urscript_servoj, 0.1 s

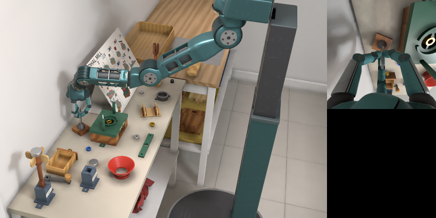R joints -15 50 43 -31 -67 -126, 669 101 97, 0 0 -100, -83 55 0, 3, tips 0 -8 152, 9 5 152, -9 5 152. Torso joints 706. Base. Camera -31 1494 1229, 18 -79 -58, -97 -25 4
servoj([-0.2577, 0.8778, 0.7434, -0.5474, -1.1734, -2.1988])
rq_move(249)
set_thumb([0.000, -0.008, 0.152])
set_index([0.009, 0.005, 0.152])
set_middle([-0.009, 0.005, 0.152])
set_torso([0.706])
set_base([0.000, 0.000, 0.0000])

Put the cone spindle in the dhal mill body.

servoj([-0.2579, 0.8768, 0.7531, -0.5457, -1.1806, -2.2032])
rq_move(222)
set_thumb([0.000, 0.013, 0.137])
set_index([-0.017, -0.010, 0.130])
set_middle([0.017, -0.010, 0.130])
set_base([0.000, 0.000, 0.0001])
